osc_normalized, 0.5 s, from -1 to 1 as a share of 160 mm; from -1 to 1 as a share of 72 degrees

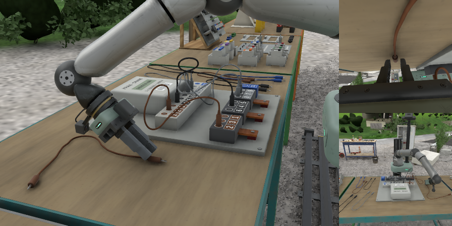R 495 288 826, -75 -2 -66, 2 -100 0, 21. Base. Camera 205 916 1170, 33 -88 -35, -94 -35 -1

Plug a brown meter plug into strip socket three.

[-0.012, -0.004, -0.055, -0.003, 0.025, -0.015, 0.99, 0.000, 0.000, 0.000]
